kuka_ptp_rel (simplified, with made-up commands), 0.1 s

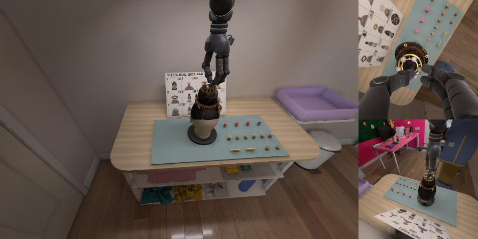R joints 135 15 -121 98 -71 42 -53, 733 -14 379, -4 -4 -100, -76 -64 6, 12, tips 0 -18 176, 15 16 178, -15 16 178. Torso joints 584. Base. Camera 139 13 657, 73 15 -66, 20 -98 0

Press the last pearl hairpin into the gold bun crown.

PTP_REL {A1 -0.02, A2 0.08, A3 0.01, A4 0.12, A5 0.02, A6 -0.07, A7 0.05}
GRIP(3.7)
SET_index({index_x 0.0, index_y -1.6, index_z 0.0})
SET_middle({middle_x 0.0, middle_y -1.2, middle_z 0.0})
